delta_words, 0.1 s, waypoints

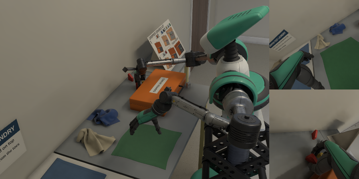R -37 1003 1742, 2 100 1, -17 -1 99, 30, tips 15 24 124, 24 69 125, 6 69 125, -10 40 66, -22 39 60. L -2 856 1070, 0 100 0, 97 0 -23, 96, tips 15 12 123, 21 -106 124, 4 -106 125, -13 -107 122, -28 -104 102. Base. Camera 1838, -3 51 86, 100 6 0

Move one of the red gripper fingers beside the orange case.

R right 0 close 11t500506500i500494500m500494500r500500500l500500500 L right 0 tipaway 0 B500500500
